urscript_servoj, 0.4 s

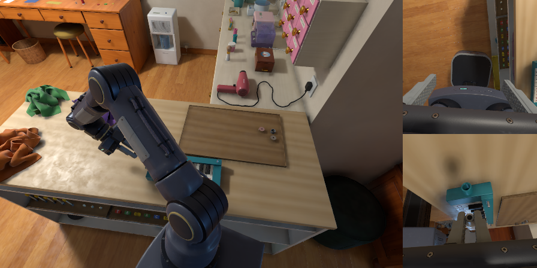R joints 16 53 -2 75 -29 93 -5, 397 -364 879, -71 -7 -70, 10 -100 0, 14. L joints -37 18 3 86 -16 89 42, 375 43 1174, 0 0 -100, 0 -100 0, 110. Torso joints 527. Base. Head -68 52. Camera 1 -71 1535, 23 -57 -79, -93 -37 0
servoj([0.2735, 0.9261, -0.0417, 1.3079, -0.5048, 1.6306, -0.0956]) # right
rq_move(223) # right
servoj([-0.6525, 0.3075, 0.0478, 1.5085, -0.2810, 1.5574, 0.7363]) # left
rq_move(0) # left
set_torso([0.527])
set_base([0.000, 0.000, 0.0000])
set_head([-1.1897, 0.9034])

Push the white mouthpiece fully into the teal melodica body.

servoj([0.2175, 1.1950, -0.0480, 1.0982, -0.5753, 1.6712, -0.1485]) # right
rq_move(255) # right
servoj([-0.6528, 0.3060, 0.0481, 1.5102, -0.2804, 1.5576, 0.7370]) # left
